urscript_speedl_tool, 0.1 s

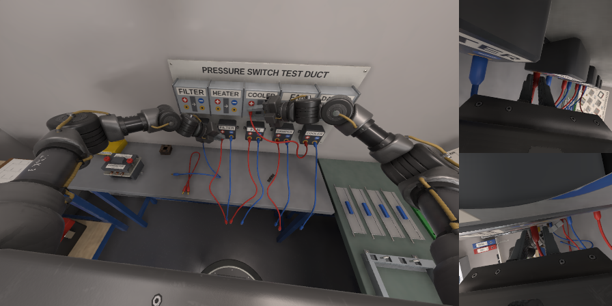R 91 360 532, -76 38 52, 42 90 -5, 28. L -41 522 558, 61 69 39, 76 -64 -8, 13. Base. Head 6 49. Camera 1532, 0 75 66, 100 0 0

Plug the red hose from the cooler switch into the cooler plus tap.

speedl(in_tool([0.000, 0.000, 0.000, 0.00, 0.00, 0.00]), a=5) # right
rq_move(190) # right
speedl(in_tool([0.000, 0.000, 0.000, 0.00, 0.00, 0.00]), a=5) # left
rq_move(190) # left
set_base([0.000, 0.000, 0.00])
set_head([0.00, 0.00])
